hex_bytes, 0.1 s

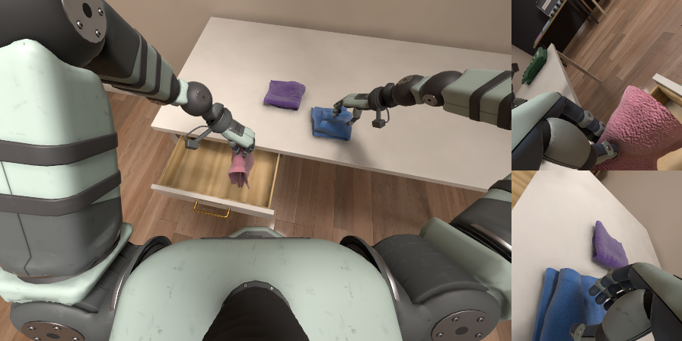R 299 508 420, -1 100 0, -71 -1 70, 37, tips 13 15 104, 18 64 105, 3 64 105, -10 64 102. L -38 476 268, 0 100 0, -98 0 21, 5, tips 12 -25 105, 18 -43 106, 4 -42 106, -10 -39 103. Base. Head 0 66. Camera 1398, 0 91 41, 100 0 0

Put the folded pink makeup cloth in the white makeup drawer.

8008008008008008008B380080080080080080080080080080080080080D7F38A9800800800FF9800800800800800800800800800800800800800800800800800
